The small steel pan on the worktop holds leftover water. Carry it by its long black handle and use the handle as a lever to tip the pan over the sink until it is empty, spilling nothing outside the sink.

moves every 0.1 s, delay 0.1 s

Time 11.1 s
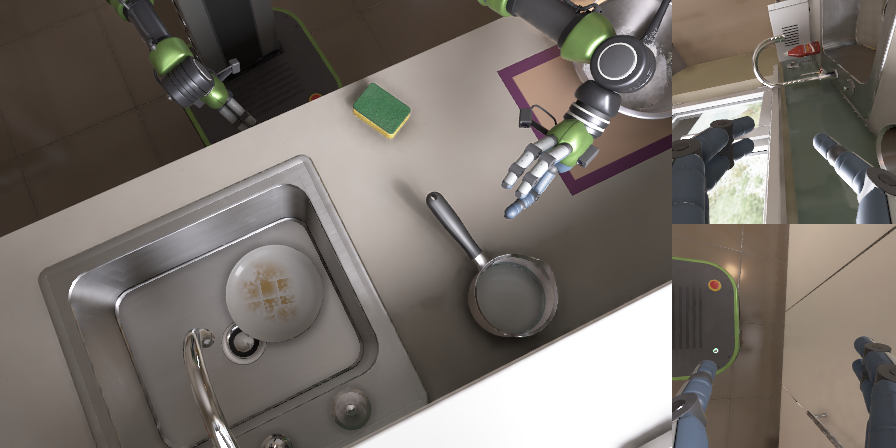C576 R444806386545589494553468422126t500425646i512574647m488574647e379740446 L563701304430498429519596479056t500537646i512464646m488464646e544696414

R500530500e501530499 L499529501e501527499
R499528500e501529499 L499527501e501527499
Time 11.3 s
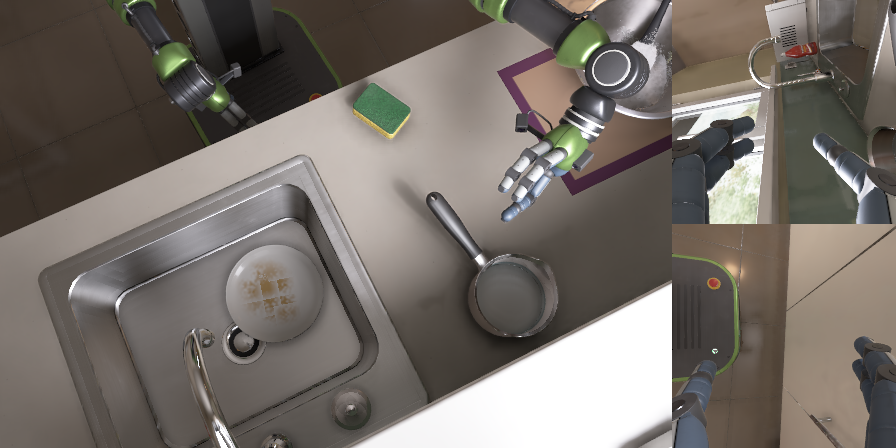C576 R444810386545589494553468422126t500425646i512574647m488574647e379744446 L563705304430498429519596479056t500537646i512464646m488464646e544700414

R499528500e501529500 L499528501e501527499
R499528501e501529500 L499527502e501527499
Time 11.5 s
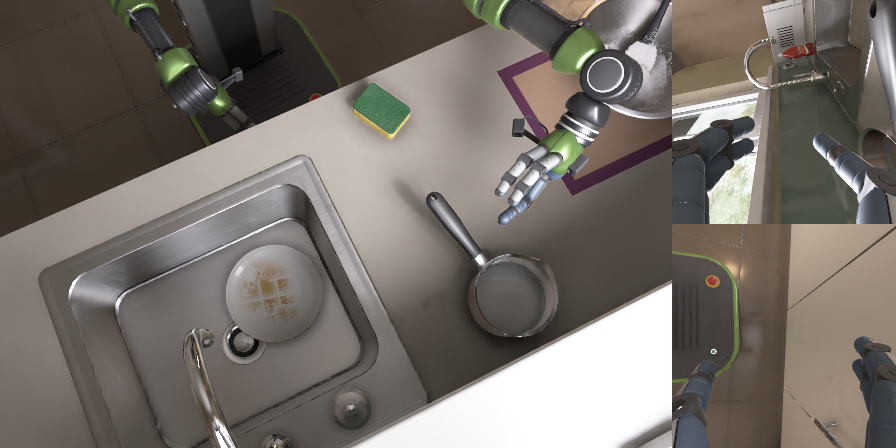C576 R444815386545589494553468422126t500425646i512574647m488574647e379749446 L563710304430498429519596479056t500537646i512464646m488464646e544704414

R500528501e501529500 L499528502e501527499
R500528501e501529499 L499527501e501527499
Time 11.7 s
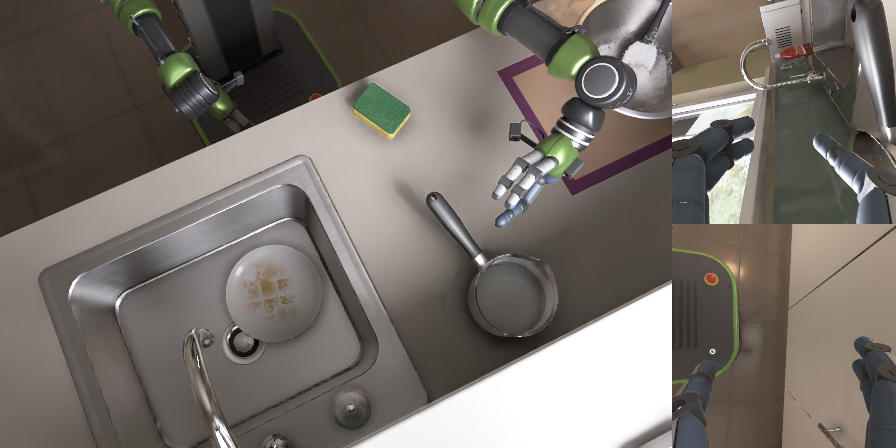C576 R444819386545589494553468422126t500425646i512574647m488574647e379753446 L563714304430498429519596479056t500537646i512464646m488464646e544709414

R500528500e501529499 L499528501e501527499
R500528500e501529499 L499528501e501527499
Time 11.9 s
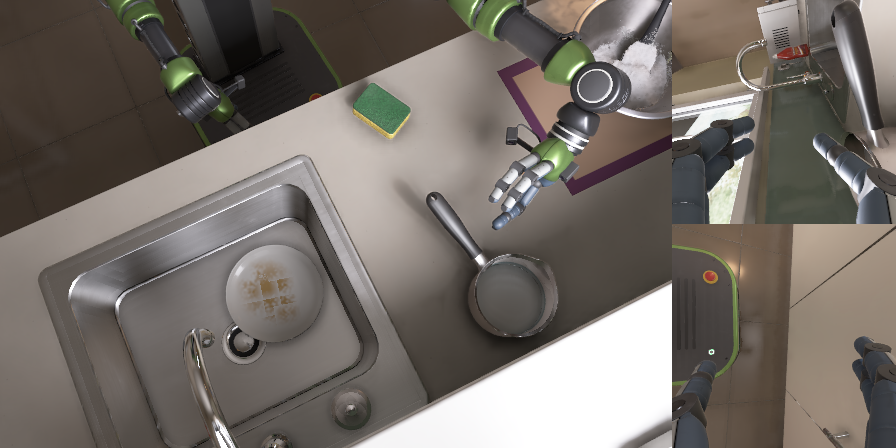C576 R444823386545589494553468422126t500425646i512574647m488574647e379757446 L563718304430498429519596479056t500537646i512464646m488464646e544713414

R499528500e501529500 L499527501e501527499
R499529501e501529500 L499528501e501527499
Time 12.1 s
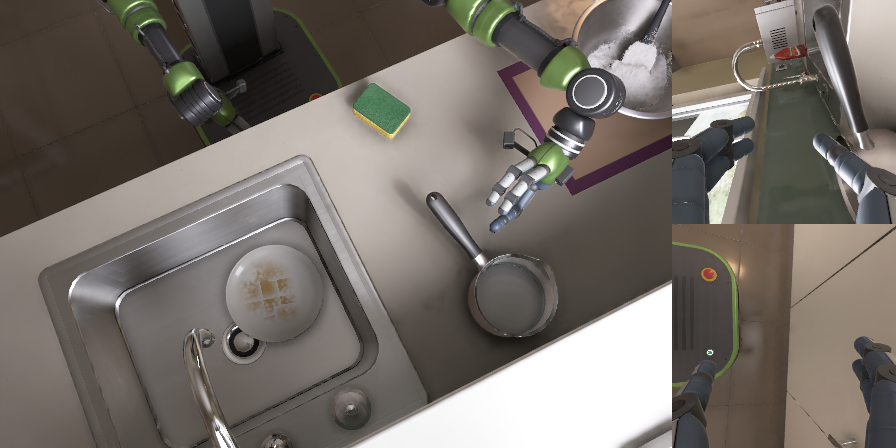C576 R444827386545589494553468422126t500425646i512574647m488574647e379762446 L563722304430498429519596479056t500537646i512464646m488464646e544718414

R499528501e501529500 L499527501e501527499
R500528501e501529500 L499527501e501527499
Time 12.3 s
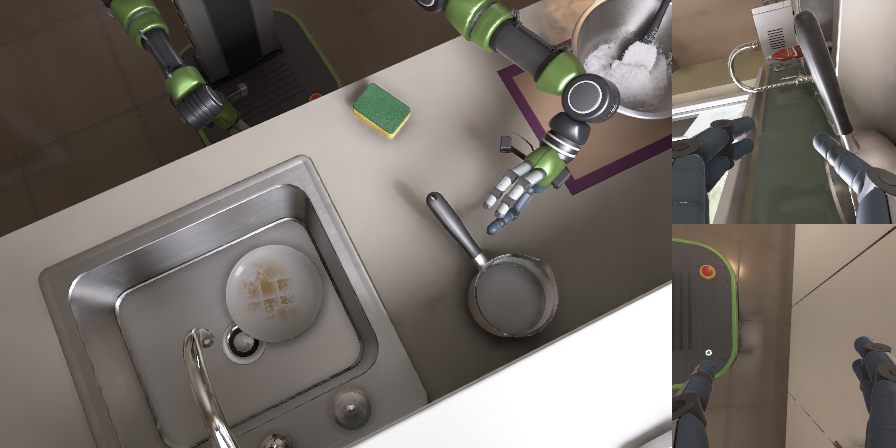C576 R444832386545589494553468422126t500425646i512574647m488574647e379766446 L563727304430498429519596479056t500537646i512464646m488464646e544722414

R500526500e501529500 L499525501e501527499
R500523500e500529500 L499522501e501526499
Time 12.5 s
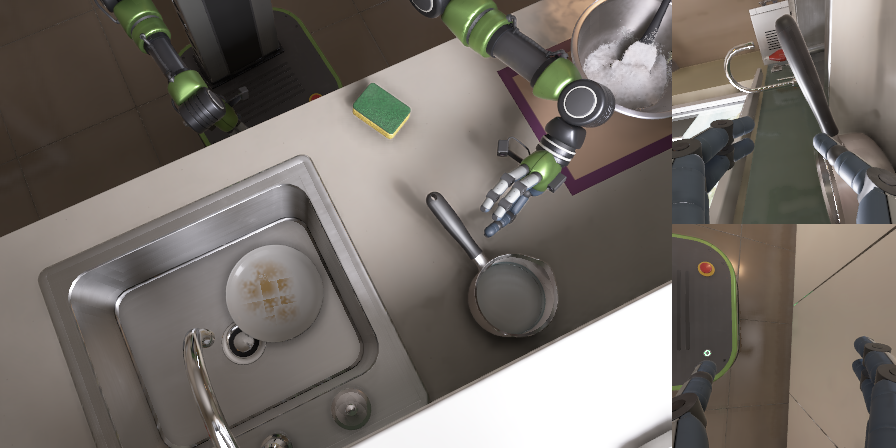C576 R444836386545589494553468422126t500425646i512574647m488574647e379770446 L563731304430498429519596479056t500537646i512464646m488464646e544726414

R500518500e501525500 L499518501e501522499
R499513501e500519500 L499513501e501516499
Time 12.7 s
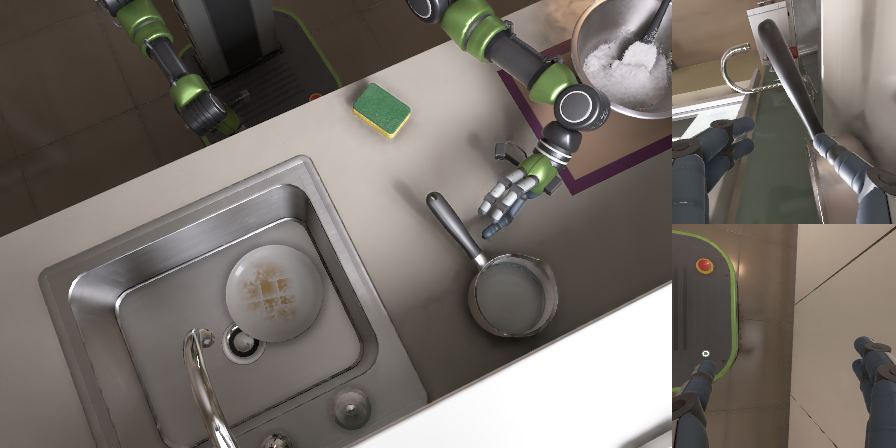C576 R444840386545589494553468422126t500425646i512574647m488574647e379775446 L563735304430498429519596479056t500537646i512464646m488464646e544731414

R499508501 L499508501
hold
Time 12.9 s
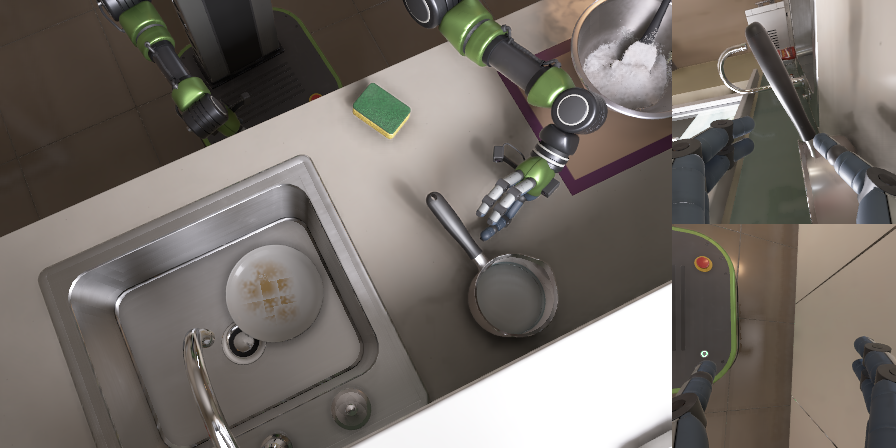C576 R444842386545589494553468422126t500425646i512574647m488574647e379778446 L563738304430498429519596479056t500537646i512464646m488464646e544734414

hold
hold
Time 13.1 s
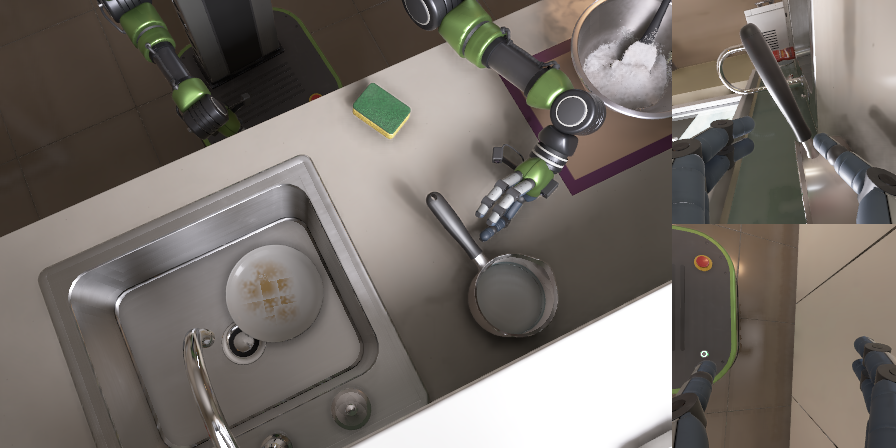C576 R444843386545589494553468422126t500425646i512574647m488574647e379779446 L563738304430498429519596479056t500537646i512464646m488464646e544735414

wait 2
L494501496t500496500i500504500m500504500
R500500500 L489503490t500488500i500512500m500512500
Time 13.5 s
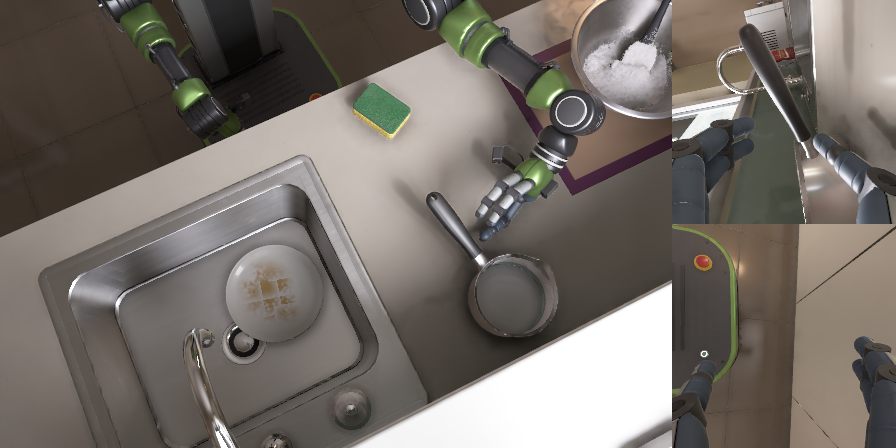C576 R444844386545589494553468422126t500425646i512574647m488574647e379779446 L563739304430498429519596479056t500537646i512464646m488464646e544735414

L484505484t500492498i500505499m500505499
L483506482t500498500i500502500m500502500
